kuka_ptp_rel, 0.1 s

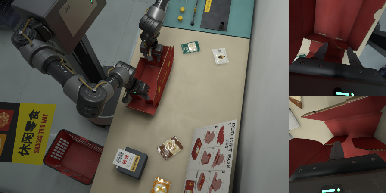R joints 90 19 -122 114 -55 -38 78, 508 -132 77, 43 8 -90, -88 -18 -44, 0. L joints 90 11 -113 110 -68 -7 109, 427 86 91, -1 0 -100, -98 -20 1, 62. Torso joints 811. Base. Camera 838 -539 1288, -26 31 -91, 88 47 -9

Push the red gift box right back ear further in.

R: PTP_REL {A1 0.02, A2 0.01, A3 0.00, A4 0.07, A5 -0.03, A6 -0.04, A7 0.06}
R: GRIP(0.3)
L: PTP_REL {A1 -0.20, A2 0.06, A3 -0.07, A4 -0.71, A5 0.14, A6 0.05, A7 -0.72}
L: GRIP(62.2)
